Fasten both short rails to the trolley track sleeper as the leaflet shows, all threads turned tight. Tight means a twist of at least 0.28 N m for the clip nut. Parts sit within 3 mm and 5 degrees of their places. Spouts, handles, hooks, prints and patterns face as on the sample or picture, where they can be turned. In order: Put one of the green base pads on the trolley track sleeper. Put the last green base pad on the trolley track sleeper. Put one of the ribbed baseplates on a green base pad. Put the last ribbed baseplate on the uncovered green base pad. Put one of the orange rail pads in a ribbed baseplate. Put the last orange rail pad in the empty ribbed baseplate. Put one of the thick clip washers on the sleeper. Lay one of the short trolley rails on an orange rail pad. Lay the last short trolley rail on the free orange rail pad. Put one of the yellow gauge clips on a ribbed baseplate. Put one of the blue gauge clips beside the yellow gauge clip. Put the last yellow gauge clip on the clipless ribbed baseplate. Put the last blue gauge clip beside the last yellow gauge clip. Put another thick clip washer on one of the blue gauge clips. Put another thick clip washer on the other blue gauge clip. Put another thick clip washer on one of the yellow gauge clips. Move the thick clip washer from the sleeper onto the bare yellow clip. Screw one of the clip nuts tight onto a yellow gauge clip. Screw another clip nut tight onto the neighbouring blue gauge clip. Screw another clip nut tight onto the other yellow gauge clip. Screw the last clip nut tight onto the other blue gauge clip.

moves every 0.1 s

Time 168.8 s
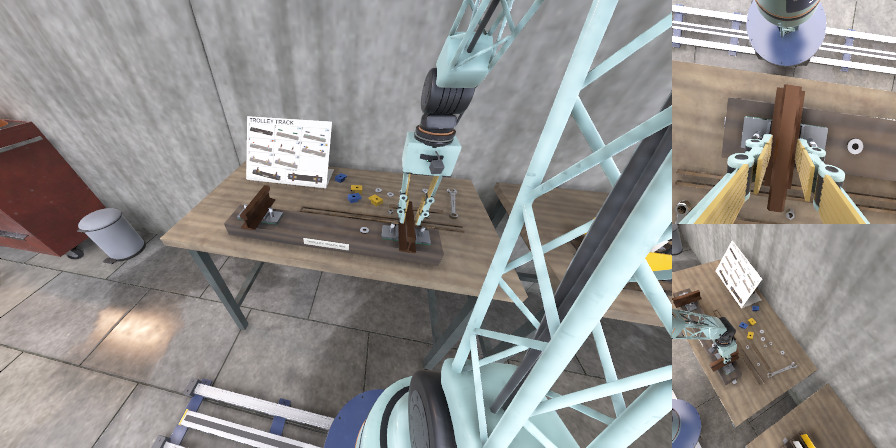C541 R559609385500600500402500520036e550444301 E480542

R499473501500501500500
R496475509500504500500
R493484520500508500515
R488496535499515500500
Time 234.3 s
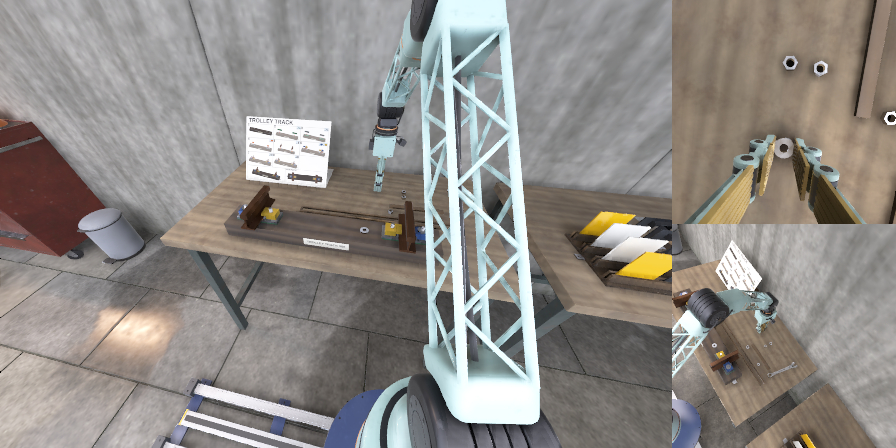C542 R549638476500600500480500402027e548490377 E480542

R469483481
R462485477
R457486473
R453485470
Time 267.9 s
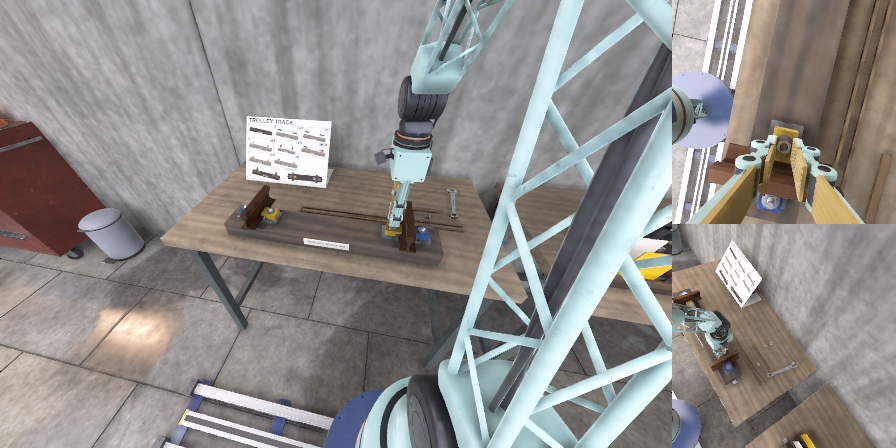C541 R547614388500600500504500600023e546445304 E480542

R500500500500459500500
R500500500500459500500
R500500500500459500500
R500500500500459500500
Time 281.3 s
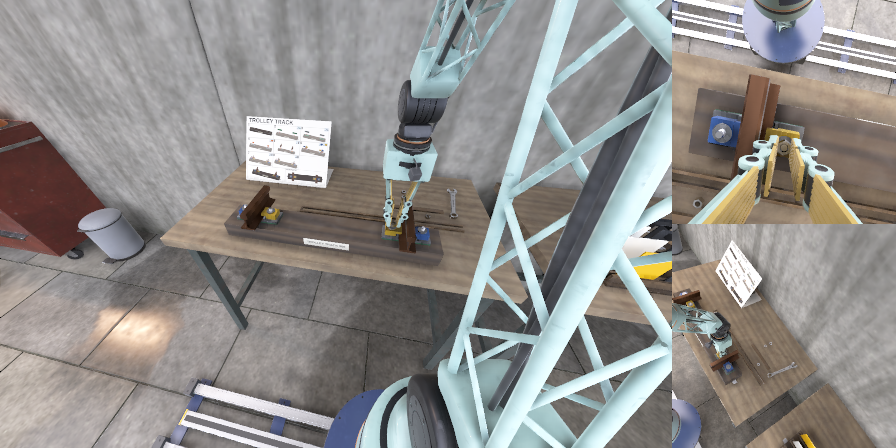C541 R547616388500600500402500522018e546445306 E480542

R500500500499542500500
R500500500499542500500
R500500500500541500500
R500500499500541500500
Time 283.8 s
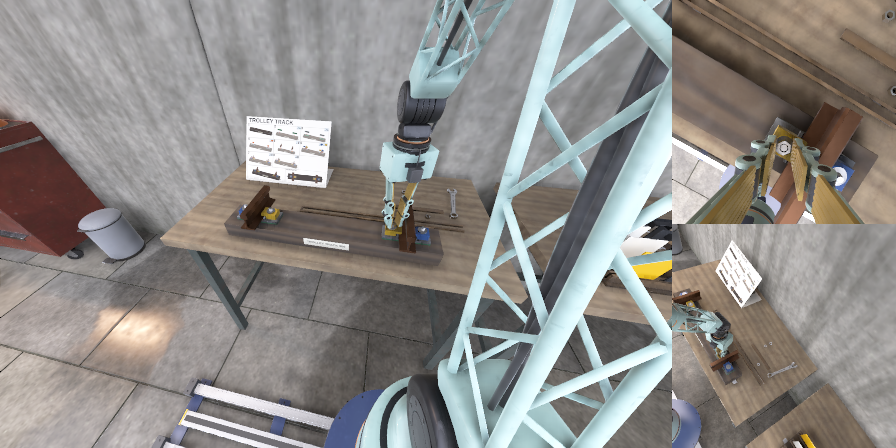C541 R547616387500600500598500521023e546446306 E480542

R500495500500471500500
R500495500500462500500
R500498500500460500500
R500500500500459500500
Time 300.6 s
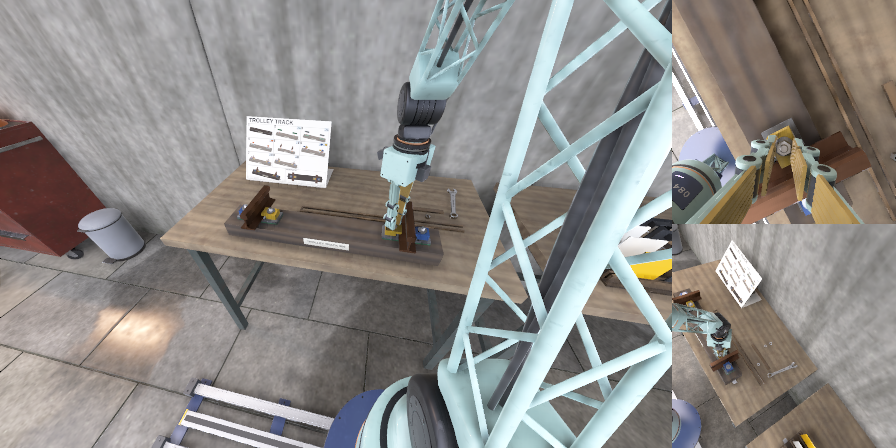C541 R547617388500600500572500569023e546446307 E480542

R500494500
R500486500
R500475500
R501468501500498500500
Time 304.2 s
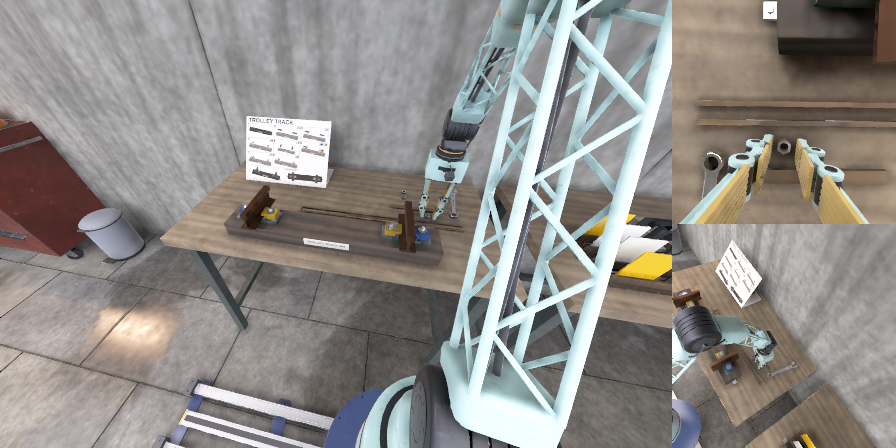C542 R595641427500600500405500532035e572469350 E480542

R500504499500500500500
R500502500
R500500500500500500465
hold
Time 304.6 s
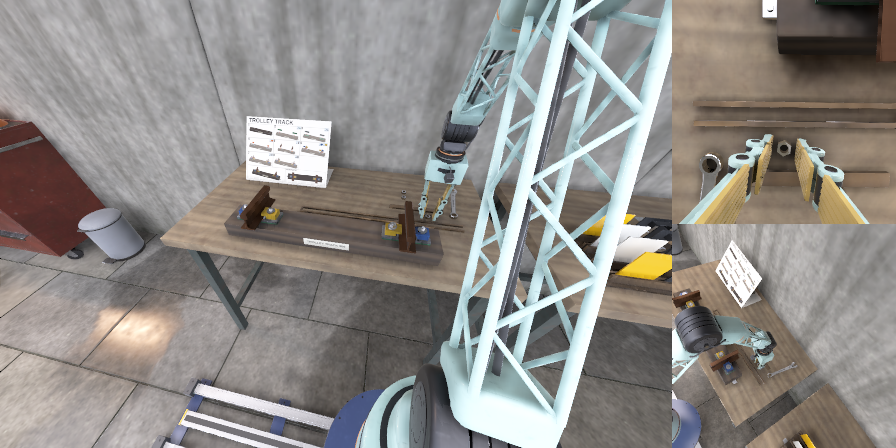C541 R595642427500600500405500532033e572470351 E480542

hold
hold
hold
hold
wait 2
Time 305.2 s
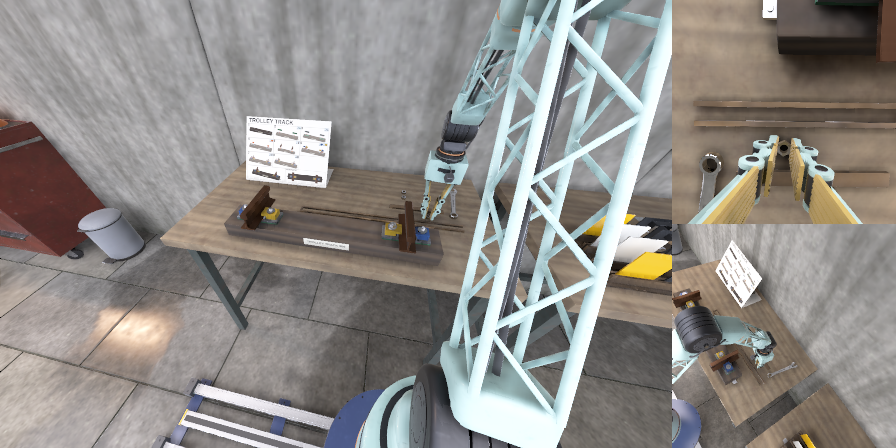C541 R595642427500600500405500532018e572470351 E480542

R500494500
R499486500500499500500
R498474496500493500500
R496468492500485500500
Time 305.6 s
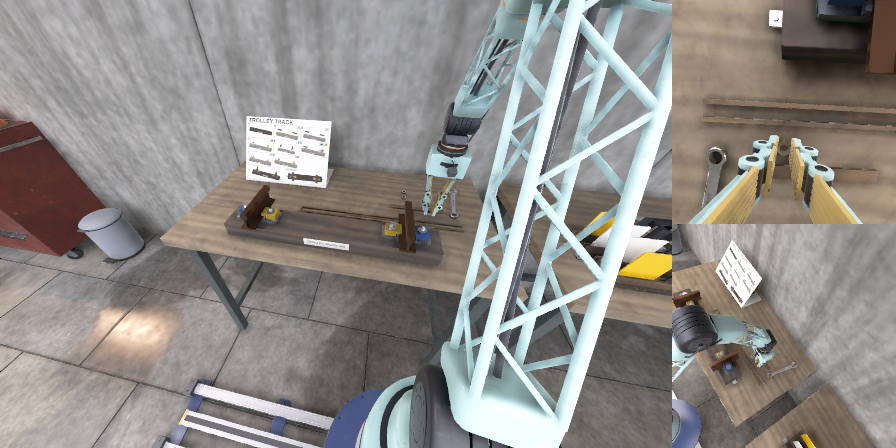C542 R595634426500600500403500525018e571467347 E480542

R493468486500475500500
R490474482499466500500
R489482480499462500500
R489487479498461500500
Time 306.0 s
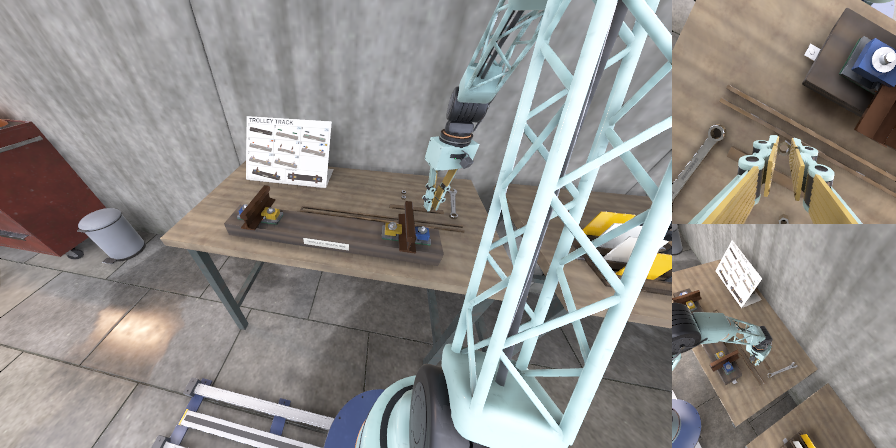C541 R590624419501600501403501477018e567460336 E480542

R489491479498461500500
R489491479498461501500
R489492479499461501500
R488491479499461501500
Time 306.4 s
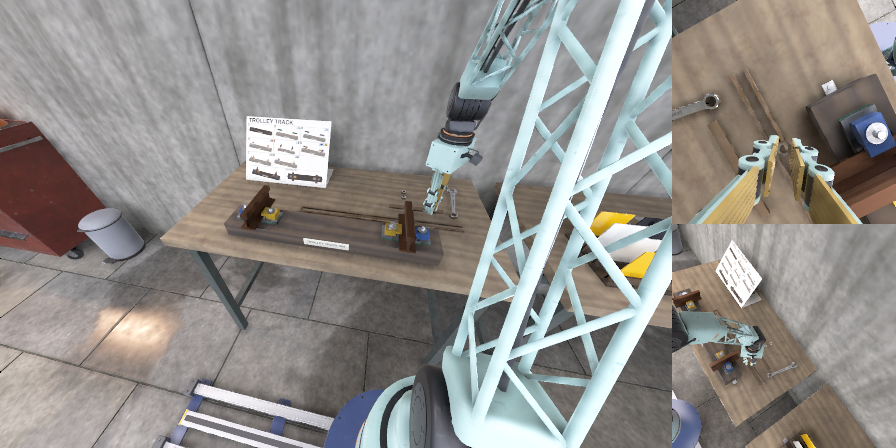C541 R586620410500600501431501427018e564455328 E480542

R488491480499461500500
R489491480499461500500
R489492479499461500500
R489492479499461501500
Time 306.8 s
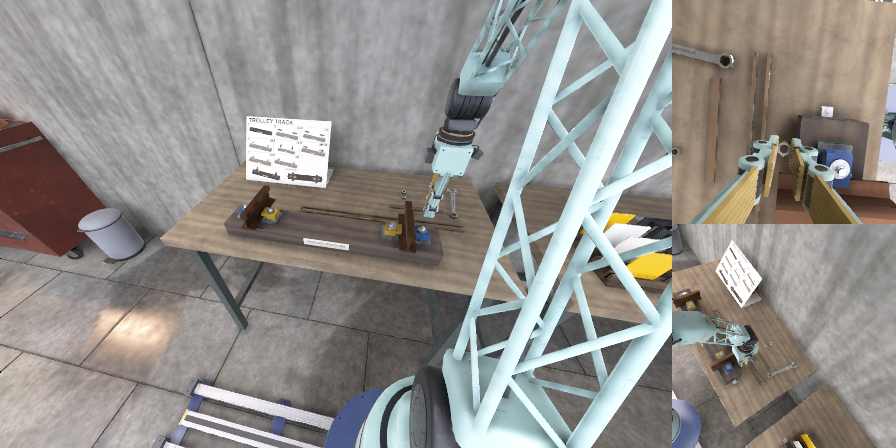C541 R581617401501600501482501402018e560451319 E480542

R489492479499461501500
R489491480499461500500
R489491479499461500500
R489491479499461500500
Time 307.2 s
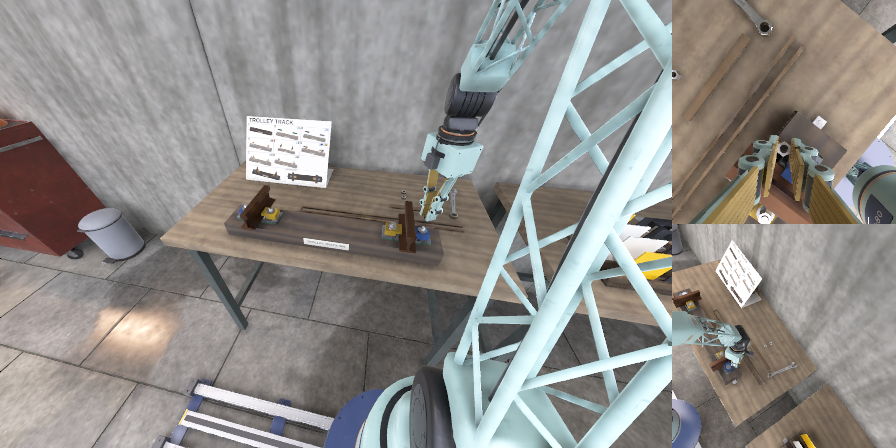C541 R577613394501600501532501405018e557447310 E480542

R489492479499461501500
R489492480499462501500
R491493483498467500500
R493495486499474500500
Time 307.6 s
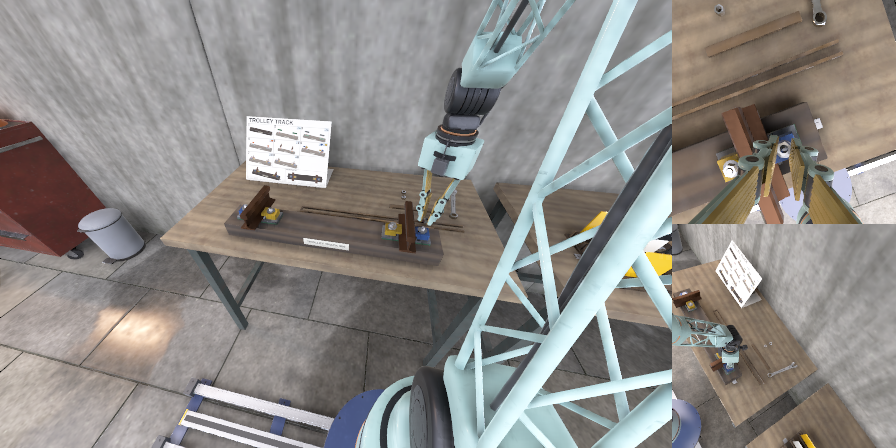C541 R572610385501600501579500439018e554444301 E480542

R495498491499482501500
R497501495499490501500
R499505498499496500500
R500508499499499500500
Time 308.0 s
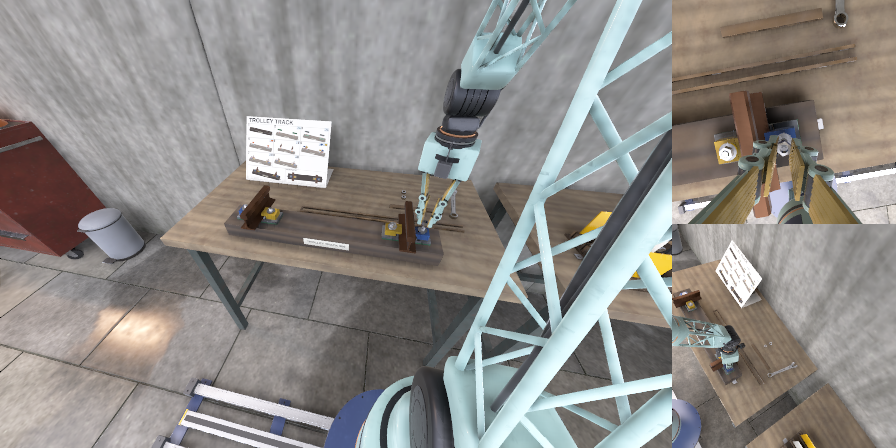C541 R571611383500600500587500450018e553444300 E480542

R500506500
hold
R500500500
hold
R500501500
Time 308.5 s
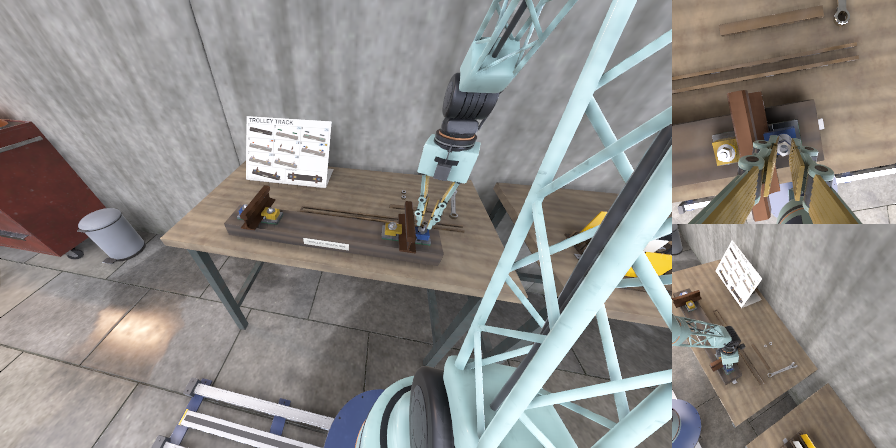C541 R571612383500600500587500450018e554444301 E480542

R500502500
R500504501
R500505501
R500505500
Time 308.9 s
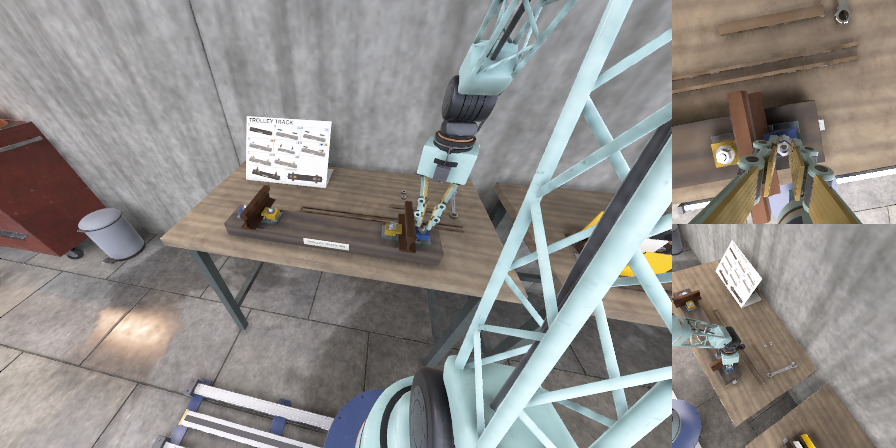C541 R571614383500600500587500450018e554445302 E480542

R500504499
R500503500
hold
R500501500
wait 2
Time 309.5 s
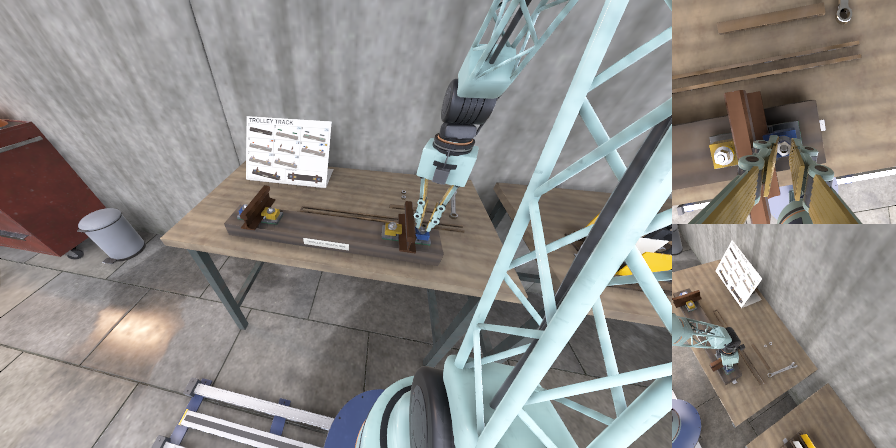C541 R571615383500600500587500450018e554445303 E480542

R500501500500515500500
R500501500500531500500
R500501500500540500500
R500501500500541500500
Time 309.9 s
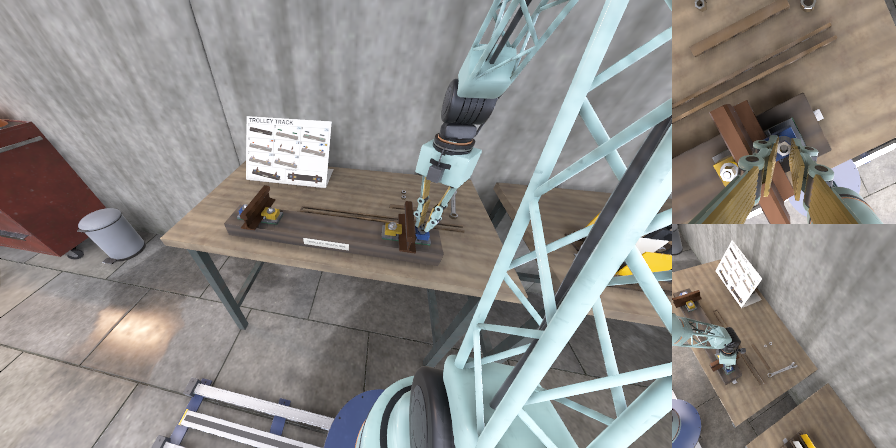C541 R571615383500600500563500423018e554445303 E480542

R500501500500542500500
R500501500500542500500
R500501500500542500500
R500501500500542500500
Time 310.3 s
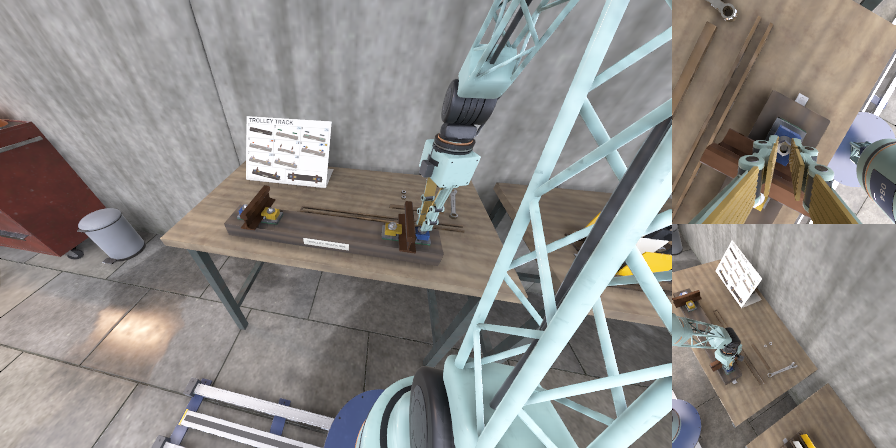C541 R571615383500600500508500400018e554445303 E480542

R500501500500542500500
R500501500500542500500
R500501500500542500500
R500501500500542500500
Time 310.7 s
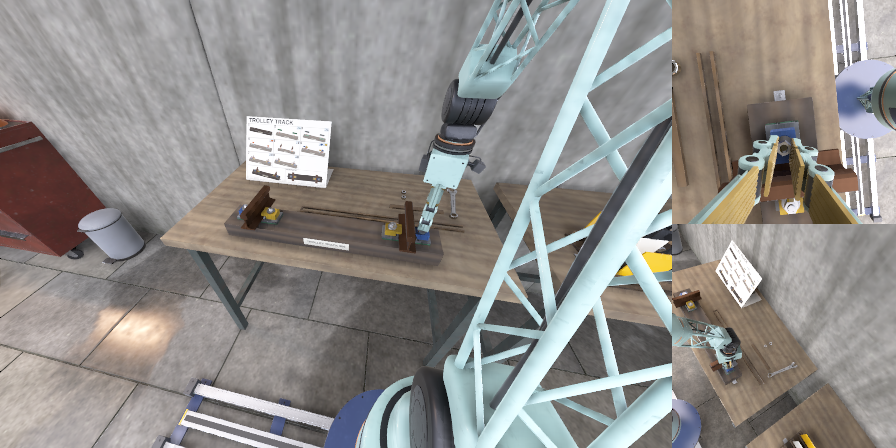C541 R571615383500600500449500414018e554445303 E480542

R500501500500542500500
R500501500500542500500
R500501500500541500500
R500501500500541500500
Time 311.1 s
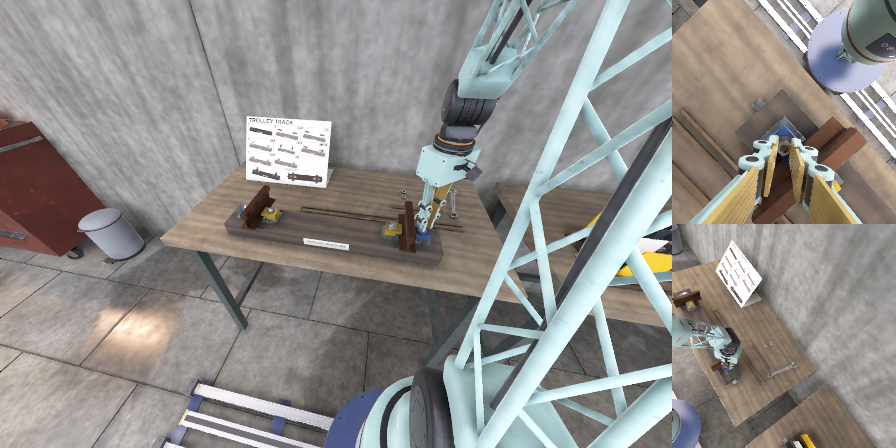C541 R571615383500600500409500459018e554445303 E480542

R500501500500542500500
R500501500500542500500
R500501500500541500500
R500501500500541500500
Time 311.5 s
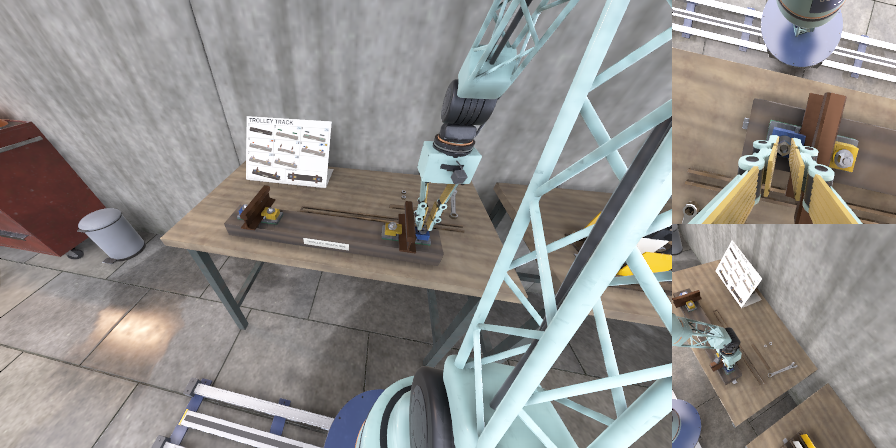C541 R571615383500600500402500519018e554445303 E480542

R500501500500542500500
R500501500500542500500
R500501500500541500500
R500501500500541500500
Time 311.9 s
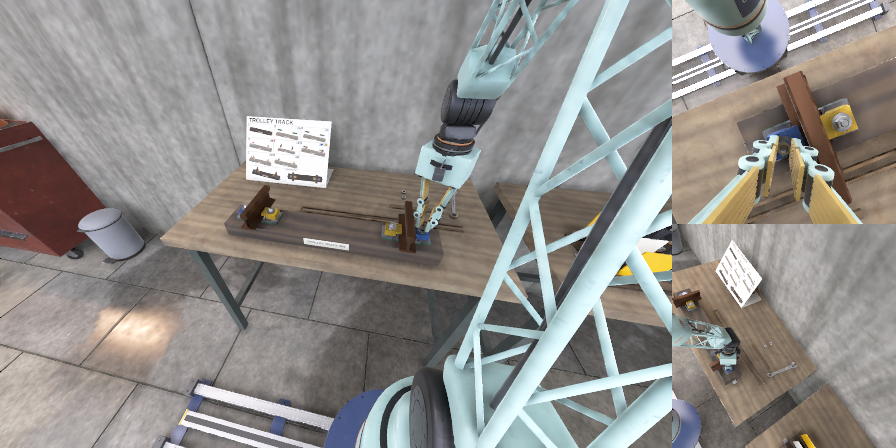C541 R571615383500600500430500572018e554445303 E480542

R500501500500542500500
R500501500500542500500
R500501500500541500500
R500501500500541500500
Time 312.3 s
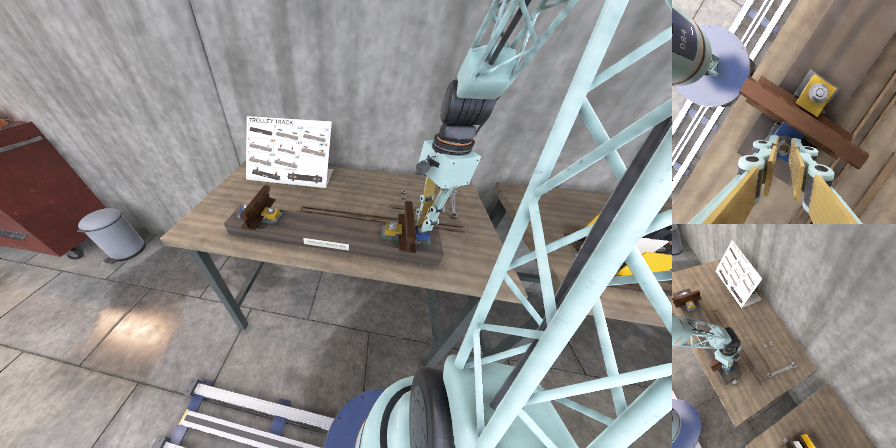C541 R571615383500600500484500599018e554445303 E480542

R500501500500541500500
R500501500500542500500
R500501500500542500500
R500501500500541500500
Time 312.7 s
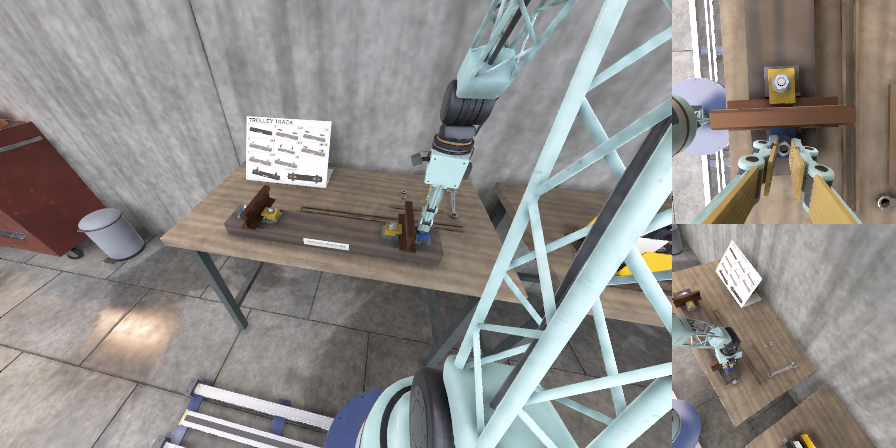C541 R571615383500600500544500590018e554445303 E480542

R500501500500541500500
R500501500500542500500
R500501500500542500500
R500501500500542500500
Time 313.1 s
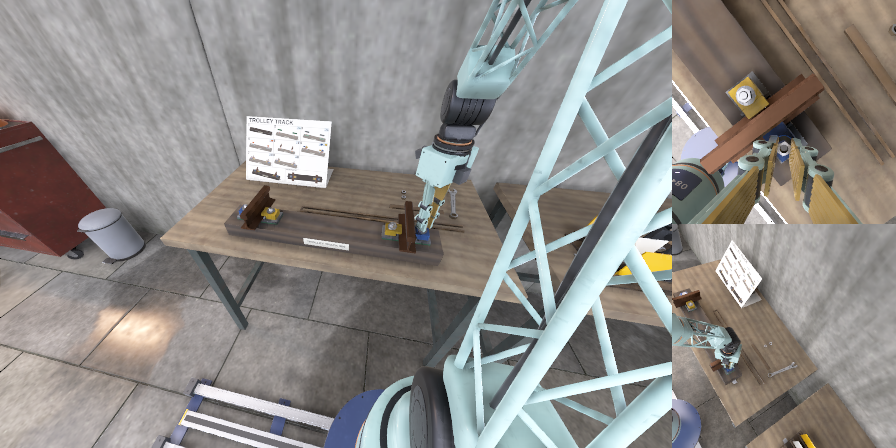C541 R571615383500600500587500548018e554445303 E480542

R500501500500537500500
R500501500501529500500
R500501500500520500500
R500501500500513500510
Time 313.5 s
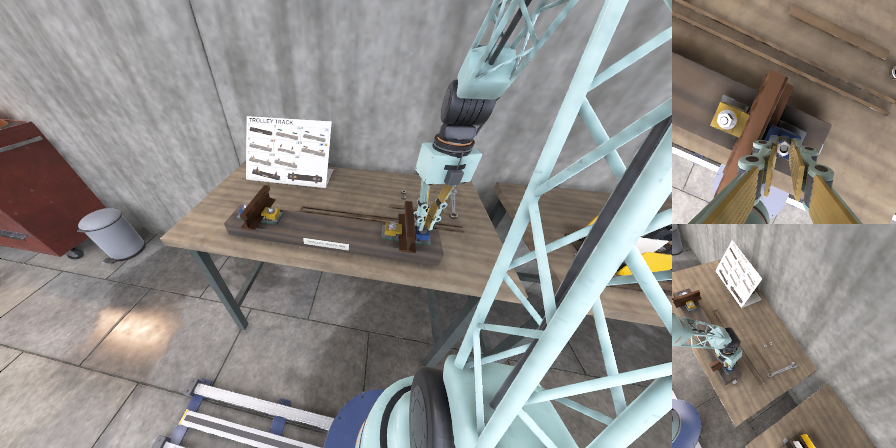C541 R571615383500600500600500506018e554445303 E480542

R500501500500507500505
hold
hold
hold
hold
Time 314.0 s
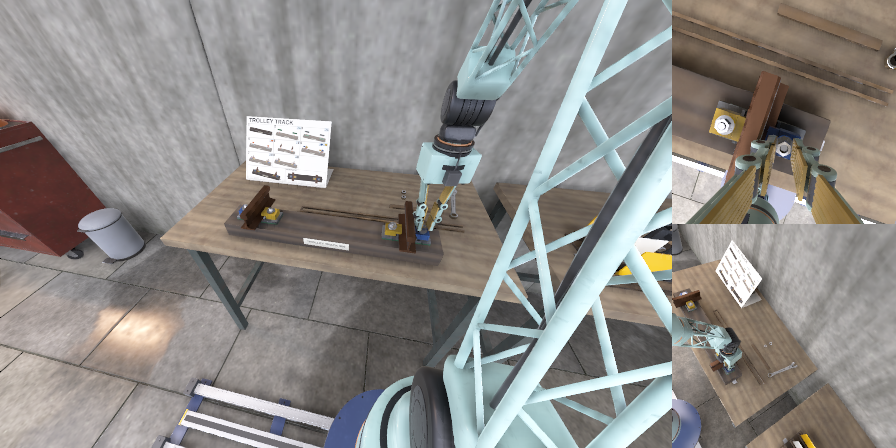C541 R571615383500600500600500500023e554445303 E480542

R500496500500485500500
R500493500500470500500
R500494500500462500500
R500498500500460500500
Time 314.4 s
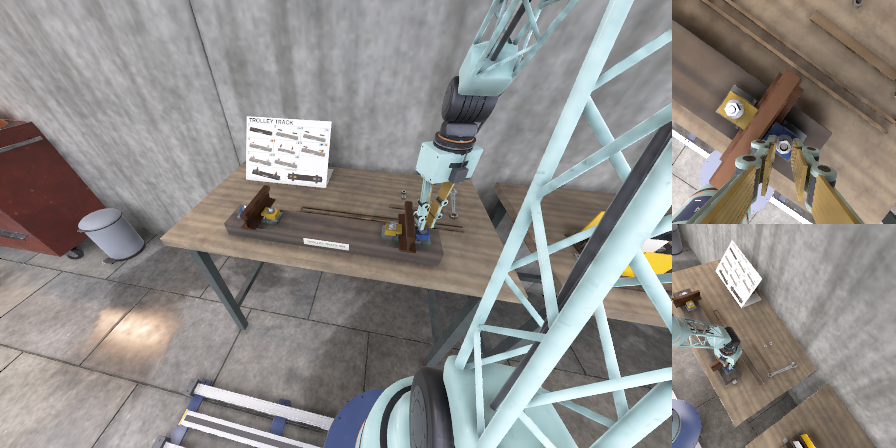C541 R571613383500600500594500534023e554444302 E480542

R500500500500459500500
R500500500500458500500
R500501500500458500500
R500500500500459500500
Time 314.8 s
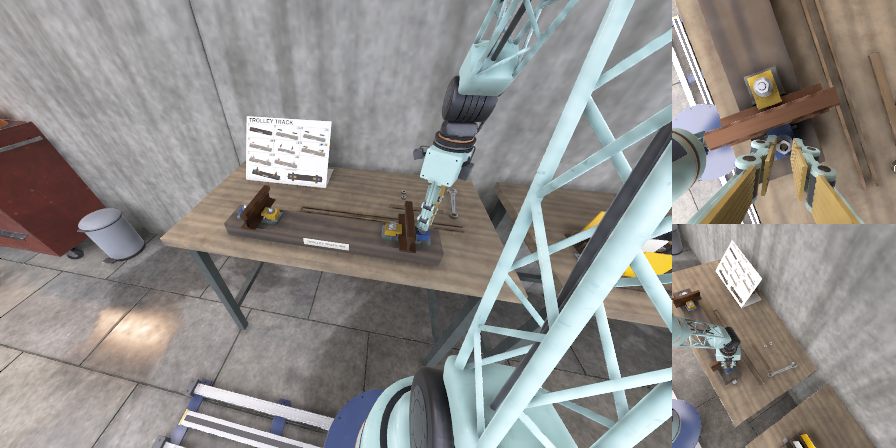C541 R571613383500600500557500582023e554444301 E480542

R500500500500459500500
R500500500500459500500
R500500500500459500500
R500500500500459500500
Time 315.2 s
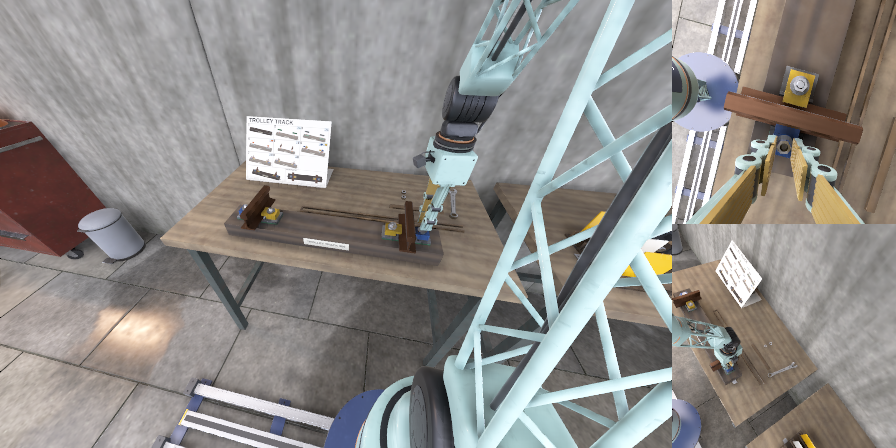C541 R571613383500600500500500600023e554444301 E480542

R500500500500458500500
R500500500500458500500
R500500500500459499500
R500500500500459499500
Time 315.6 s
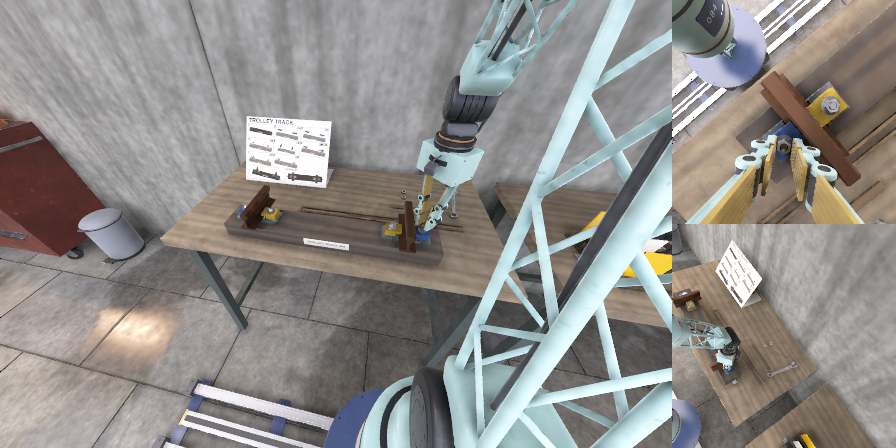C541 R571613383500600500443500582023e554444301 E480542

R500500500500459500500
R500500500500459500500
R500500500500459500500
R500500500500458500500
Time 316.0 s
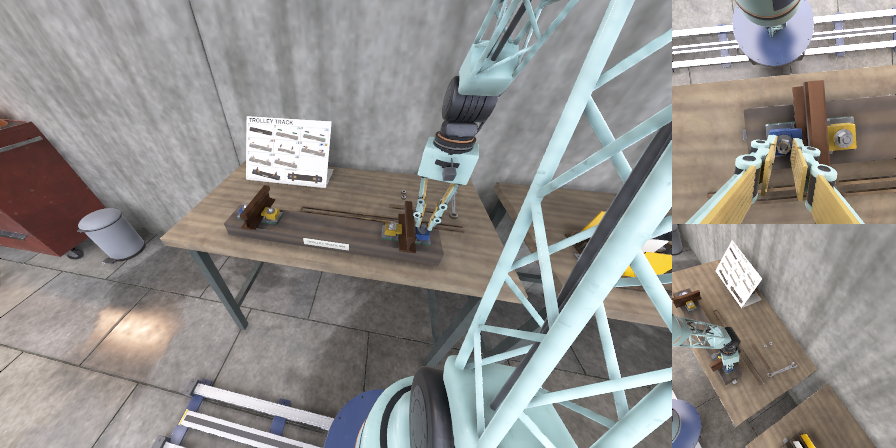C541 R571613383500600500406500535023e554444301 E480542

R501500500500458500500
R500500500500459500500
R500500500500459500500
R500500500500459500500
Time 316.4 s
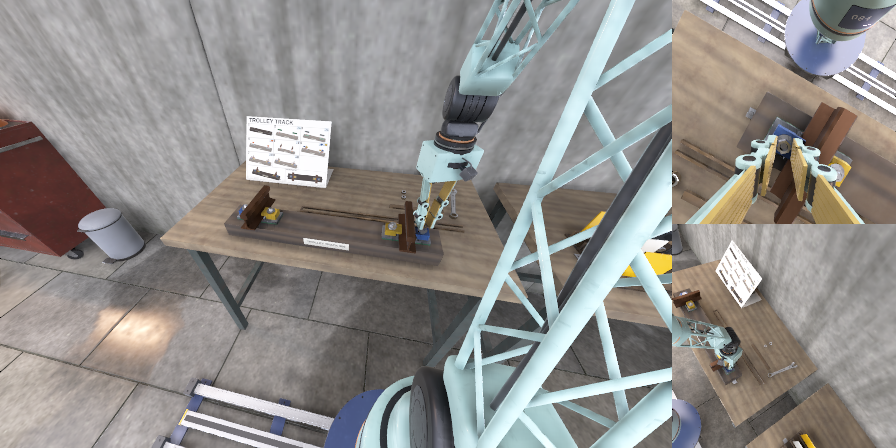C541 R571613383500600500403500475023e554444301 E480542

R500500500500459499500
R500500500500459499500
R500500500500458500500
R500500500500459500500
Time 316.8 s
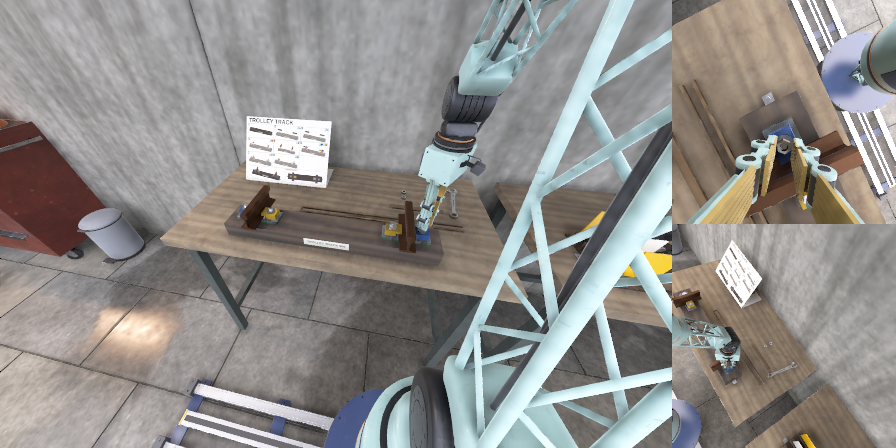C541 R571613383500600500435500424023e554444301 E480542

R500500500500459500500
R500500500500459500500
R500501500500459500500
R500501500500458500500
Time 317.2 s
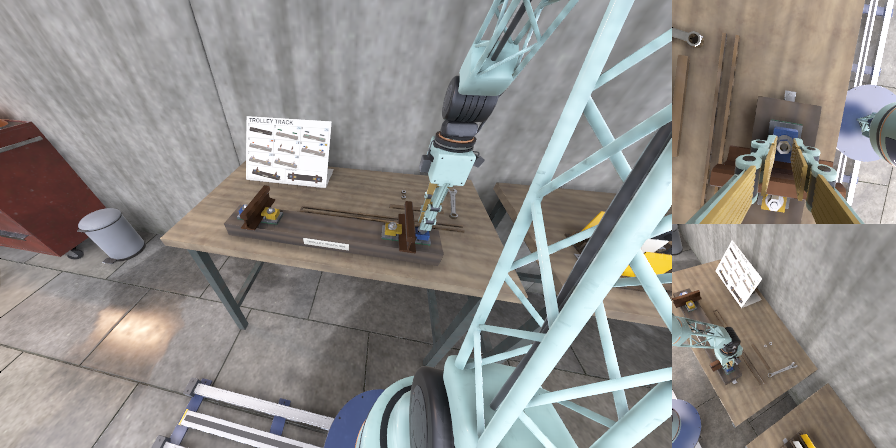C541 R571613383500600500490500401023e554445302 E480542

R500501500500458500500
R500501500500464500500
R500503500500472500500
R500504500500481500500
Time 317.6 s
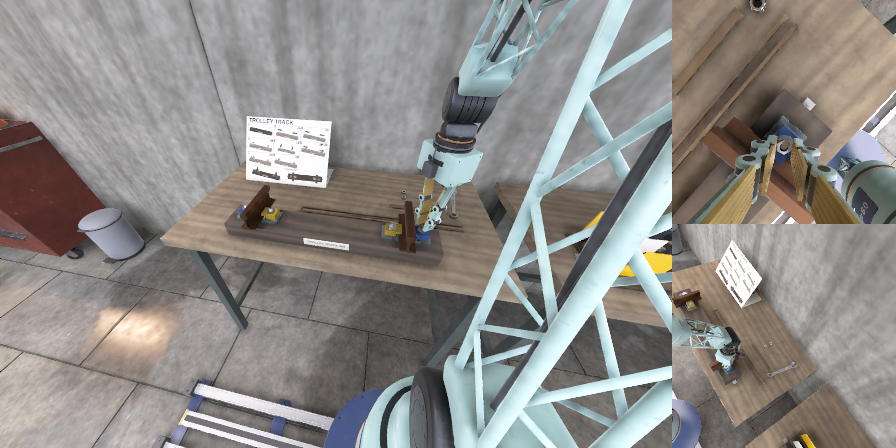C541 R571614383500600500541500409023e554445302 E480542

R500503500500488500485
R500500500500494500500
hold
R500500500
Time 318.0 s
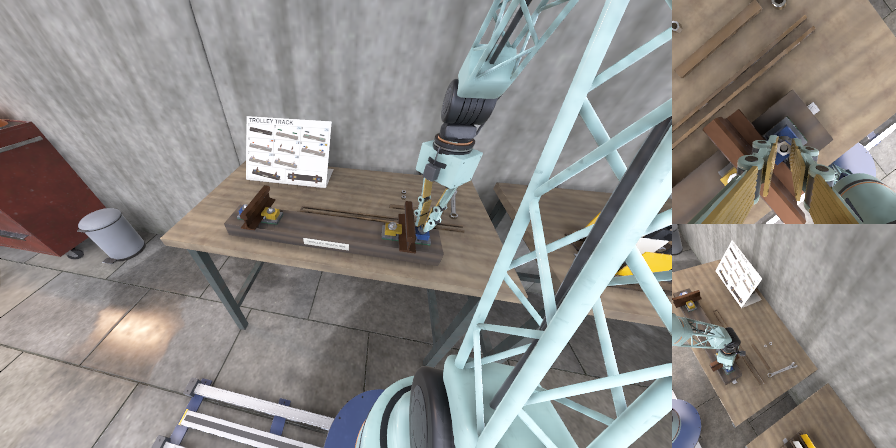C541 R571615383500600500552500414019e554445303 E480542

hold
hold
hold
R500500500500510500500
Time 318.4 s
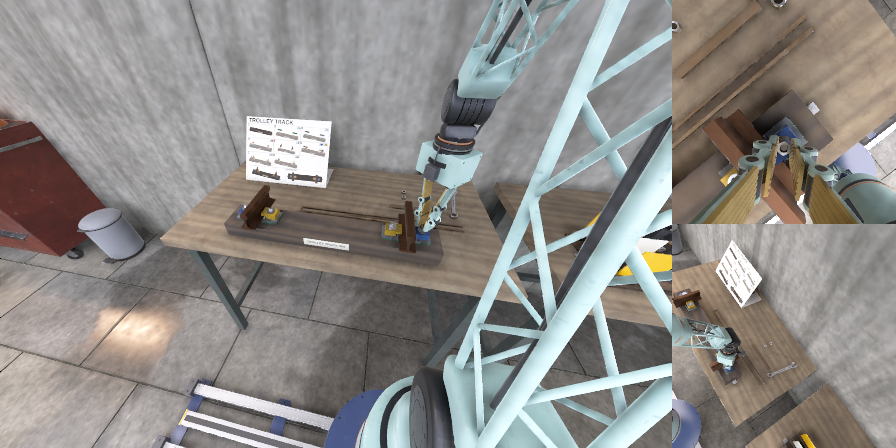C541 R571615383500600500551500414018e554445303 E480542

R500500500500525500500
R500500500500536500500
R500500500500540500500
R500500500500541500500
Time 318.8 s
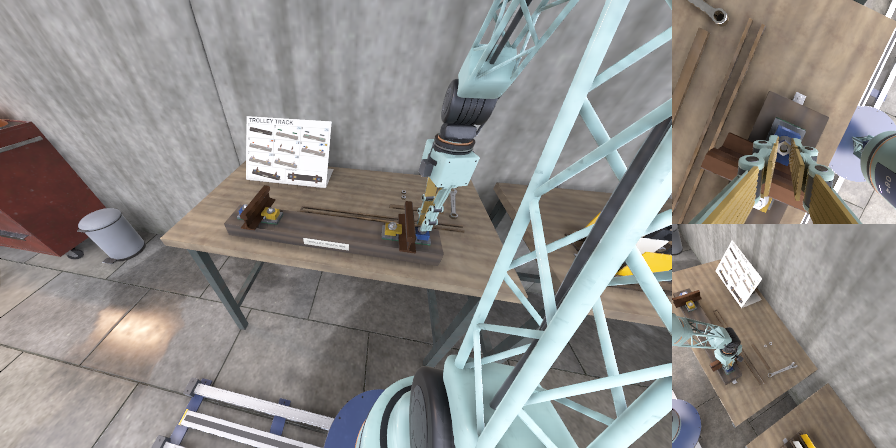C541 R571615383500600500501500400018e554445303 E480542

R500500500500541500500
R500500500500541500500
R500500500500542500500
R500500500500542500500
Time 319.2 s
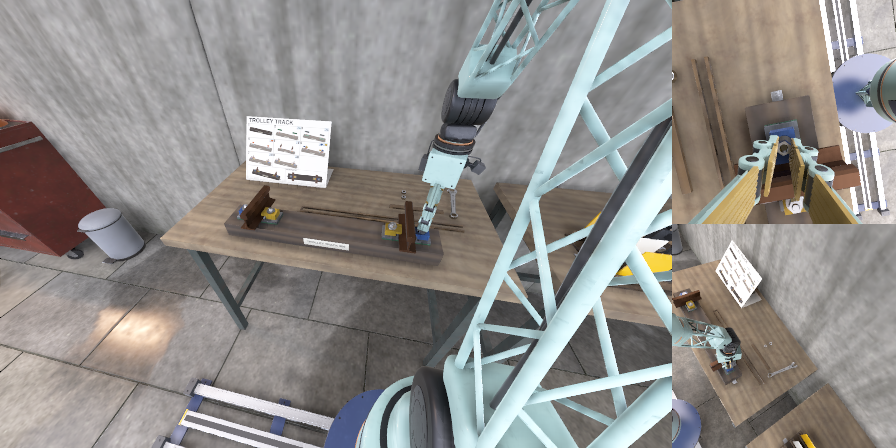C541 R571615383500600500443500418018e554445303 E480542

R500500500500541500500
R500500500500541500500
R500500500500542500500
R500500500500542500500
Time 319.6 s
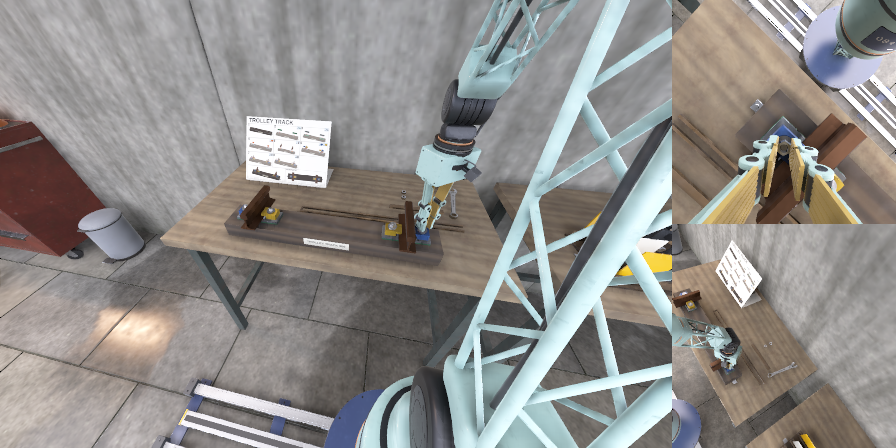C541 R571615383500600500406500465018e554445303 E480542

R500500500500542500500
R500500500500541500500
R500500500500541500500
R500500500500542500500
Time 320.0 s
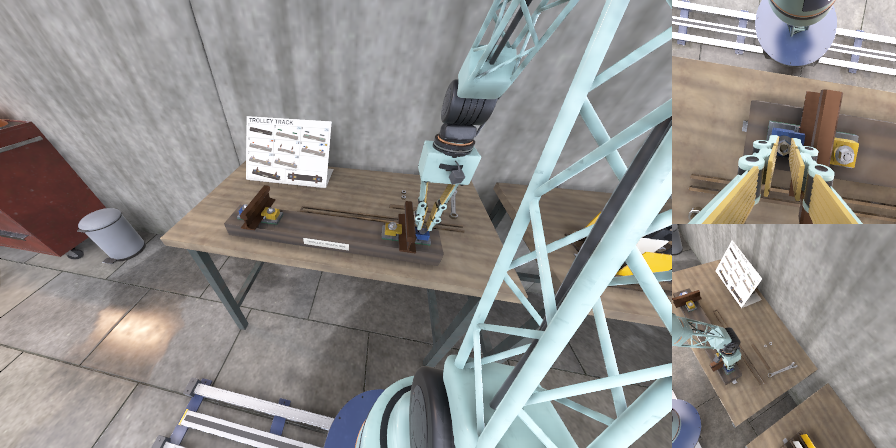C541 R571615383500600500403500525018e554445303 E480542

R500500500500542500500
R500500500500542500500
R500500500500541500500
R500500500500541500500
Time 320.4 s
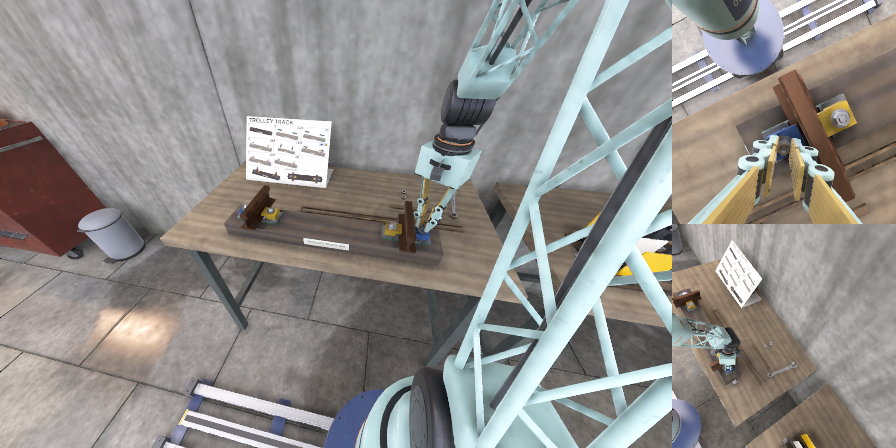C541 R571615383500600500435500576018e554445303 E480542

R500500500500542500500
R500500500500542500500
R500500500500541500500
R500500500500541500500
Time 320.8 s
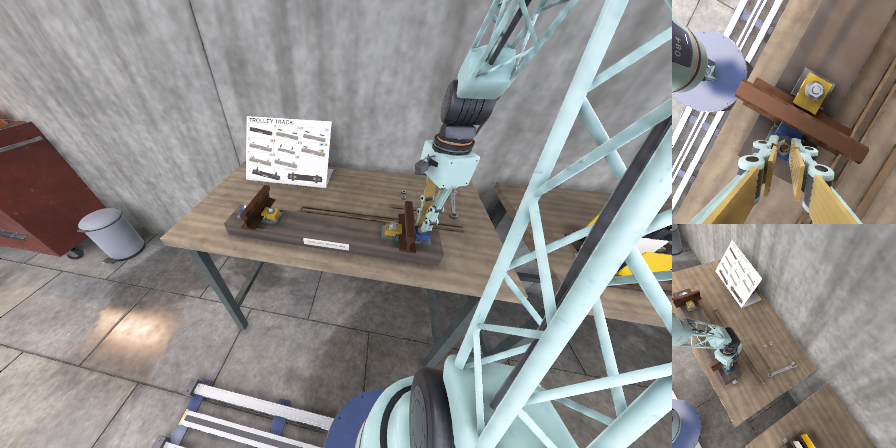C541 R571615383500600500491500600018e554445303 E480542

R500500500500542500500
R500500500500542500500
R500500500500542500500
R500500500500541500500
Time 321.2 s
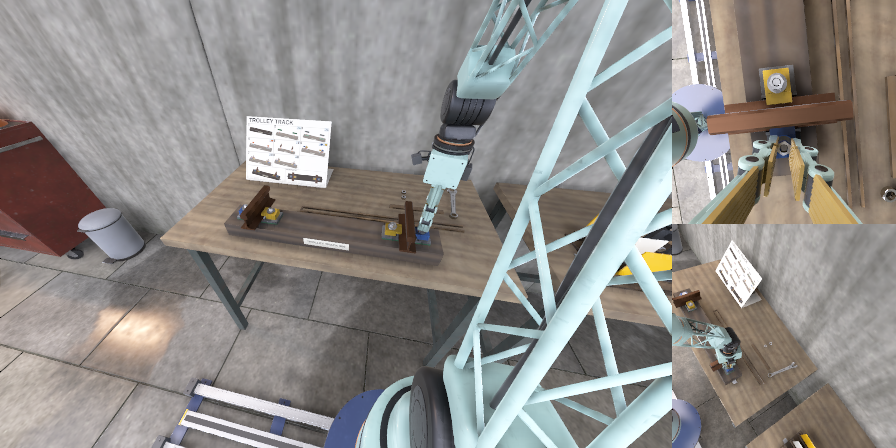C541 R571615383500600500550500586018e554445303 E480542

R500500500500541500500
R500500500500541500500
R500500500500542500500
R500500500500543500500
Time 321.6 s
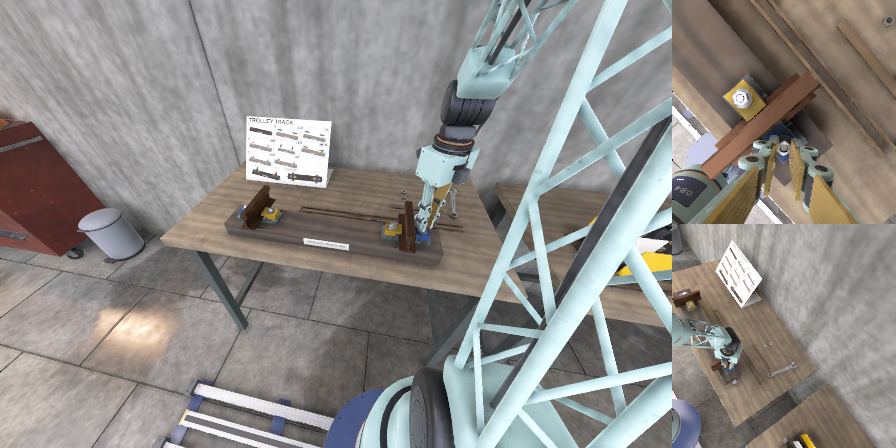C541 R571615383500600500591500542018e554445303 E480542

R500500500500537500500
R500500500500529500500
R500500500500520500500
R500500500500513500510
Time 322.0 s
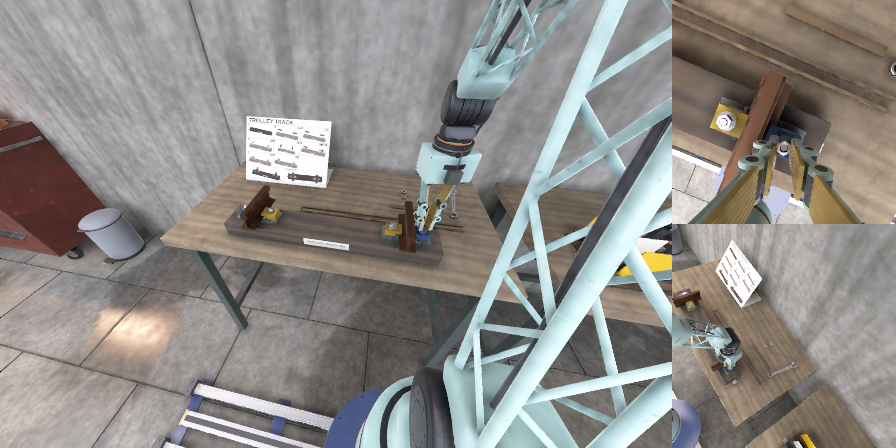C541 R571615383500600500600500504018e554445303 E480542

R500500500500507500505
hold
hold
hold
hold
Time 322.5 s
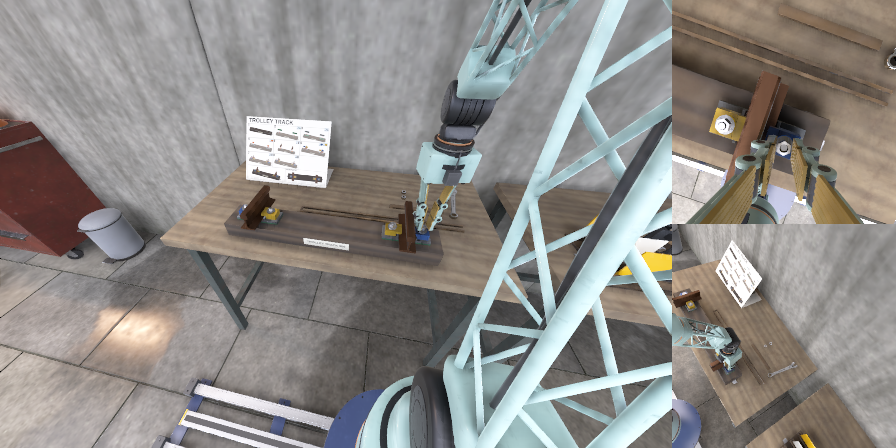C541 R571615383500600500600500500023e554445303 E480542

R500497500500485500500
R500495500500470500500
R500496500500462500500
R500499500500460500500
